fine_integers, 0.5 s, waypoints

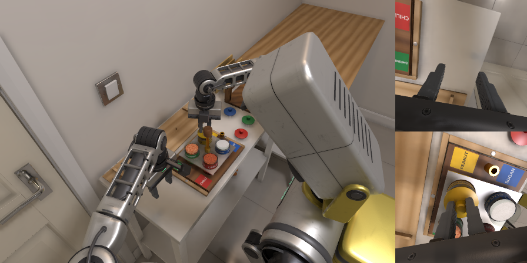R 464 -172 107, 0 0 -100, -86 -51 0, 16. L 422 108 123, 0 -1 -100, -1 100 -1, 50. Base. Camera 92 358 777, 42 -55 -72, -80 -59 -2
46420,-17197,10749,27233,-15584,0,1630,42181,10819,12264,177,-31410,83,5027,0,0,0

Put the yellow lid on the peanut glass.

46398,-17196,10695,27241,-15577,3,3230,42199,10782,12269,176,-31411,79,5027,-12,3,0
